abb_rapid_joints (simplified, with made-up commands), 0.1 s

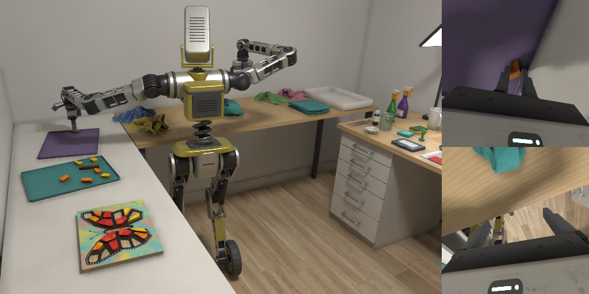R joints -8 110 27 121 -64 95 -142, 320 -338 257, 0 0 -100, 0 -100 0, 110. L joints 36 67 -24 58 67 -91 71, 402 611 27, 0 0 -100, 100 2 0, 22. Torso joints 394. Base. Camera -1669 436 750, 87 -29 -39, -31 -95 1
T_ROB_R: MoveAbsJ [-7.9,110.0,26.6,120.6,-63.8,94.6,-142.2], v10, fine, tool0;
T_ROB_R: g_MoveTo 110.0;
T_ROB_L: MoveAbsJ [36.0,66.6,-24.3,57.7,66.7,-91.2,70.7], v10, fine, tool0;
T_ROB_L: g_MoveTo 21.8;
Set_torso [393.6];
Set_base [0.0,0.0,0.0];

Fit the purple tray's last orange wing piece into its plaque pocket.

T_ROB_L: MoveAbsJ [36.1,66.7,-24.3,57.7,66.7,-91.3,70.7], v10, fine, tool0;
T_ROB_L: g_MoveTo 17.6;
Set_base [0.0,-0.1,0.0];
